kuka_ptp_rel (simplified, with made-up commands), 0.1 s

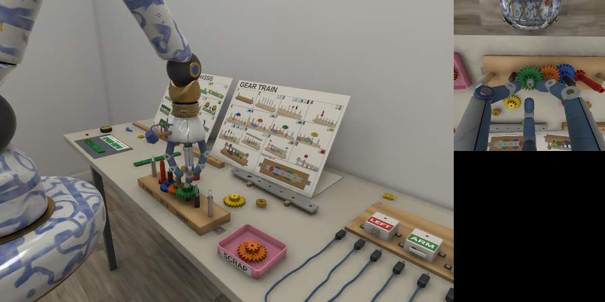R joints 17 22 16 124 -10 35 -53, 428 -14 99, 0 0 -100, 50 86 0, 28, tips 0 -23 146, 19 11 146, -19 11 146. Torso joints 536. Base. Camera 65 -557 415, 62 69 -37, 74 -67 1

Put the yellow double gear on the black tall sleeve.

PTP_REL {A1 0.92, A2 1.18, A3 0.10, A4 -3.15, A5 -0.17, A6 1.94, A7 -2.13}
GRIP(35.1)
